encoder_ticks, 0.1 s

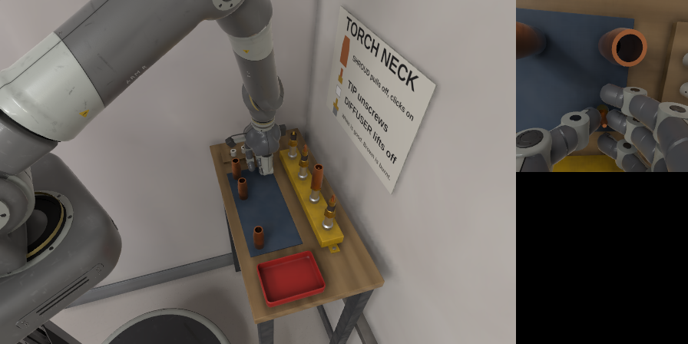R joints 14 58 23 101 -41 29 -40, 611 61 898, 5 10 -99, 48 87 11, 4, tips 0 -13 176, 30 7 176, 0 15 179, -30 6 176. Torso joints 936. Base. Camera 126 -442 1611, 47 50 -73, 71 -71 -3
2212,2705,2306,3192,1585,2376,1590,4,0,-13,176,30,7,176,0,15,179,-30,6,176,936,0,0,2048

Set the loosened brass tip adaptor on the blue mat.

2212,2697,2307,3196,1588,2379,1595,5,0,-13,176,30,8,176,0,15,179,-30,8,176,936,0,0,2048
